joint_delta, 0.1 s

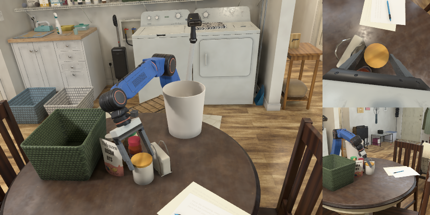R joints 63 26 68 28 79 104, 755 -749 860, 46 8 -88, 15 -99 -1, 102. Camera 1512 -1190 1542, -71 53 -46, 62 78 -7

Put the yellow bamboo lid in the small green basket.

R500498505501494497460
